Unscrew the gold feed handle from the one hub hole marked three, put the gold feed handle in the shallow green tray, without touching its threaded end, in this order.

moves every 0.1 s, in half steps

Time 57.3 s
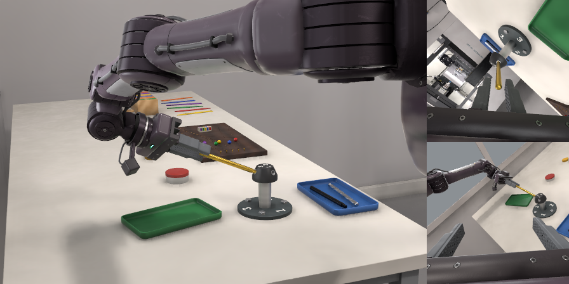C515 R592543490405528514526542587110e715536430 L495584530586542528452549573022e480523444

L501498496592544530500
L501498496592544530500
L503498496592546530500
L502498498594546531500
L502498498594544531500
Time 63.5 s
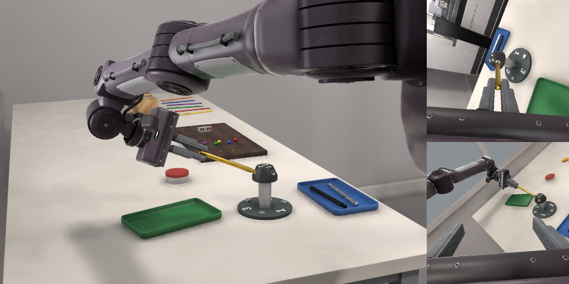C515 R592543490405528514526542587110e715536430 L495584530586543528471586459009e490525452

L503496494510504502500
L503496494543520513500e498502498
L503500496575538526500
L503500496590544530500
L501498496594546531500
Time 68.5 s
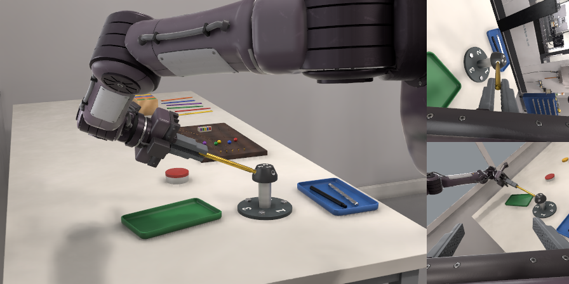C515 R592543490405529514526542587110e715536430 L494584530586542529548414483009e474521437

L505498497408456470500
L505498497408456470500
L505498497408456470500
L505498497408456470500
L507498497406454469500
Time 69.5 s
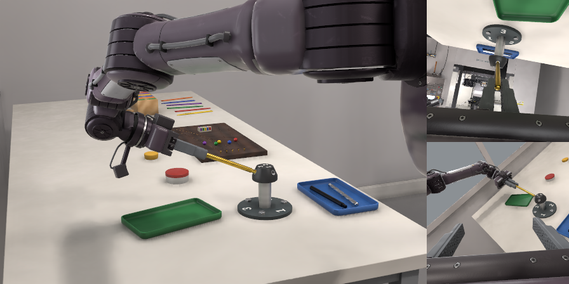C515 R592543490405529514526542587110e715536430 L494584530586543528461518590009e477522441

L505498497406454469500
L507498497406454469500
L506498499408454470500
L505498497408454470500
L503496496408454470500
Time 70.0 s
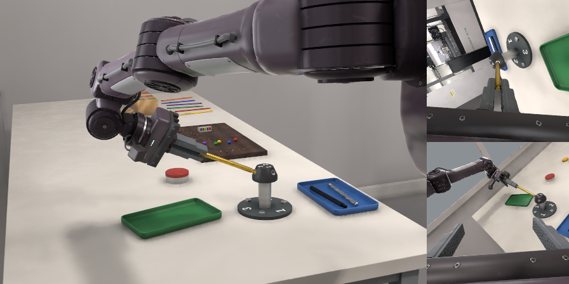C515 R592543490405529514526542587110e715536430 L494584529586543528452586517009e485524449

L501496496412456470500
L499494496425462474500
L497494495444470481500
L497496495469484489500
hold
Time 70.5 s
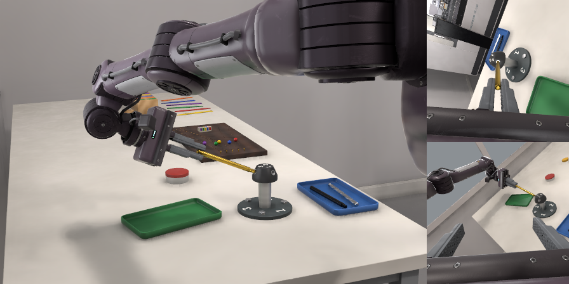C515 R592543490405528514526542587110e715536430 L494584529586542528471587460009e490525453

hold
hold
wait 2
L503496494
L501496494
hold
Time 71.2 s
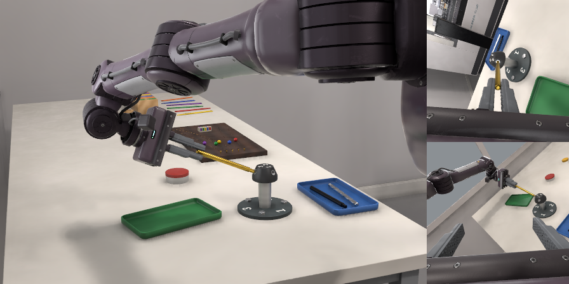C515 R592543490405528514526542587110e715536430 L493584529586542528471587459009e489525452

hold
hold
L485486490504502503500
L470476485511506508500
L464474486534516528500
L465478489556530545500
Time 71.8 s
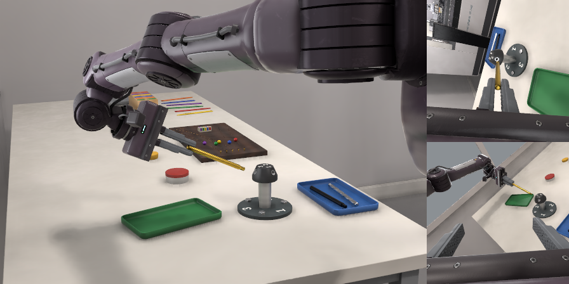C515 R592543490405528514526542587110e715536430 L487580528583547529460587473009e486521450

L471480491564540554500
L479486495562544556500
L484492496558548556500e461470462
L486498496554554555500e464470460
L486502496552558555500e477472468
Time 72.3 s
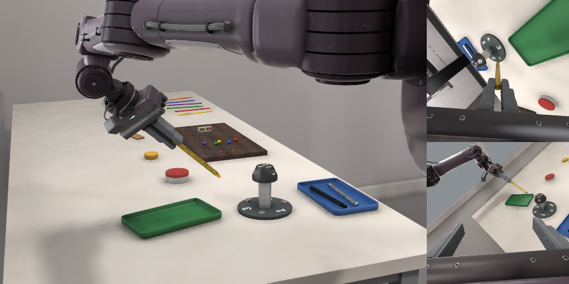C515 R592543490405528514526542587110e715536430 L481578527565570530425550544009e475511440

L486508498546558554500
L488516498539552549500
L492524497530544541500
L496526497518528525500
L498526498506514511500
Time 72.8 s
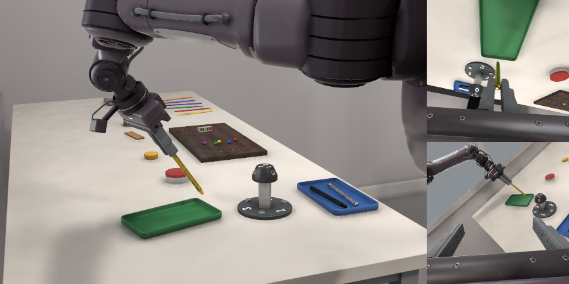C515 R592543490405528514526542587110e715536430 L478583527546583530444501583009e472507434

L498518498
hold
hold
hold
L505506497502500500506
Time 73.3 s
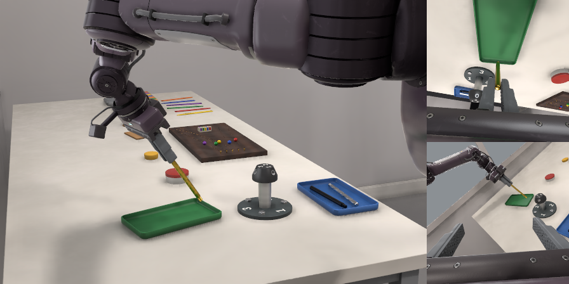C515 R592543490405528514526542587110e715536430 L477586527546584529446500584009e472507435

L505518497
L503522496
L498520498
L487522490
L476528482
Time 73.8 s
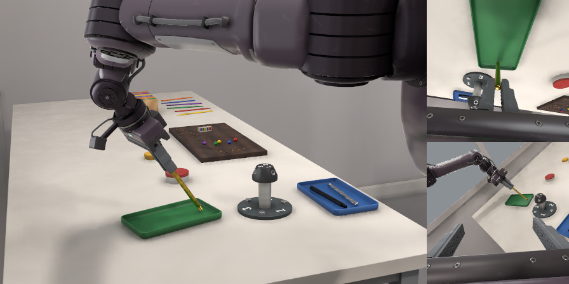C515 R592543490405529514526542587110e715536430 L476592527546584530446500584009e472510435

L465538474
L464550472
L465558474
L473560478
L480558483
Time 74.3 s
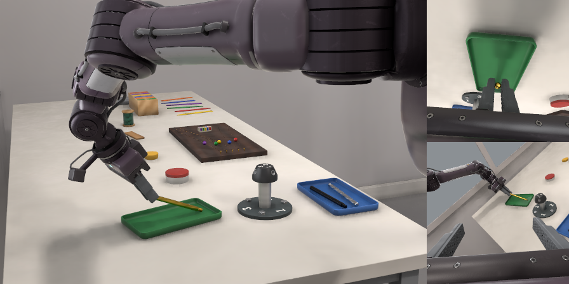C515 R592543490405529514526542587110e715536430 L467606520546584530446500584010e472517436

L488552488
L493540493
L497528495500500502513
L501514496
hold
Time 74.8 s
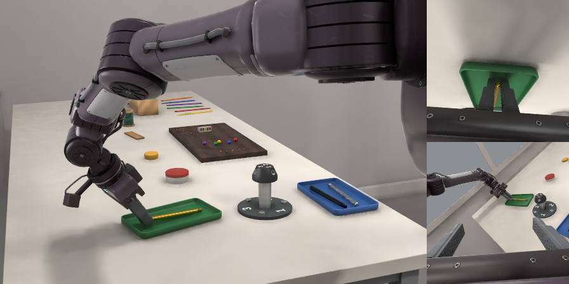C515 R592543490405529514526542587110e715536430 L465617519546584530446500584012e475524438

hold
hold
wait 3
L502498498
L502498500
hold
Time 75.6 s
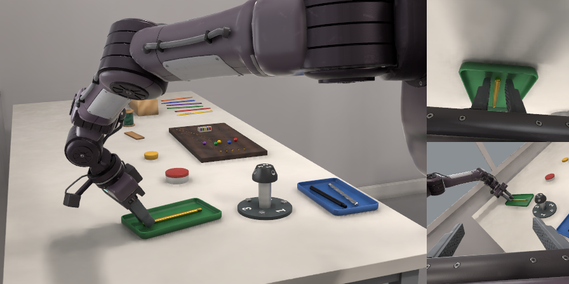C515 R592543490405529514526542587110e715536430 L465617519545584530446500584023e475524439

hold
hold
L499480494
L493458491
L486436488
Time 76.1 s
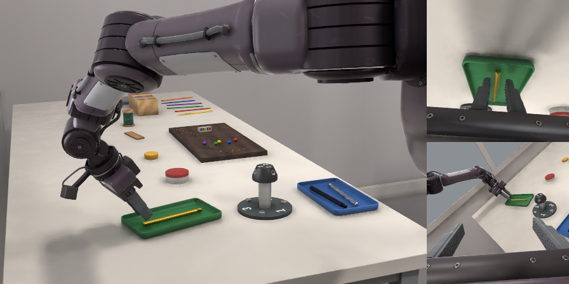C515 R592543490405528514526542587110e715536430 L463611518545584530446500584023e474521437

L482422483
L479416481
L477418480
L480434483e497464493
L486454486e500474498
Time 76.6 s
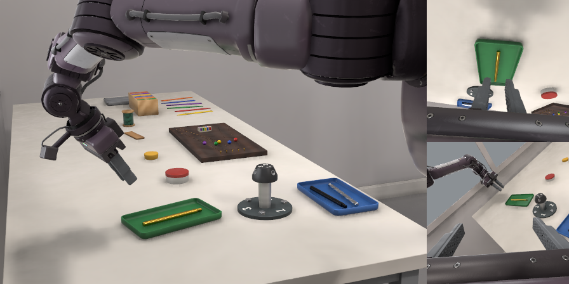C515 R592543490405528514526542587110e715536430 L457591514545584530446499584023e469509431

L493476493e503486505
L499492496e505498507
hold
L502498498
hold
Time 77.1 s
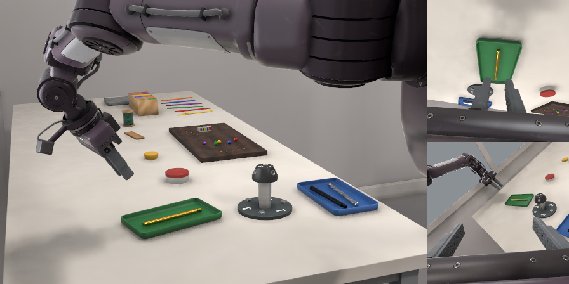C515 R592543490405529514526542587110e715536430 L456589514545584530446500584023e469508431

hold
hold
hold
hold
hold
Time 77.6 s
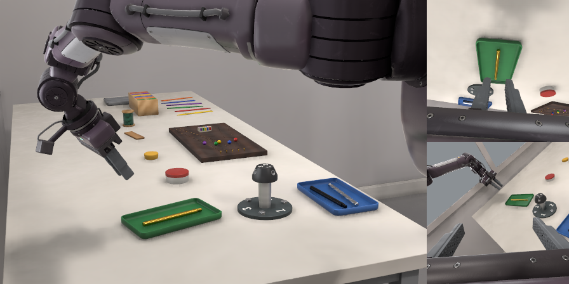C515 R592543490405529514526542587110e715536430 L456589514545584530446500584023e469508431

done
